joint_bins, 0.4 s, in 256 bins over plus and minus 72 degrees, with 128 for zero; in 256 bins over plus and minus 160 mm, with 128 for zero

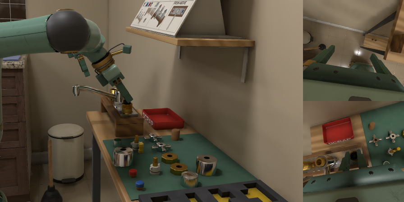R joints 117 41 -105 122 -146 89 60, 553 -149 116, 57 0 -82, 1 -100 0, 22. L joints 73 68 -48 129 113 -118 -87, 473 309 120, 34 0 -94, 0 -100 0, 110. Torso joints 227. Base. Camera 298 -1183 385, 30 92 -25, 95 -30 4

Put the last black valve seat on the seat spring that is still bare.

127 128 128 128 127 128 129 0 128 128 128 128 128 128 128 255 128 128 128 128
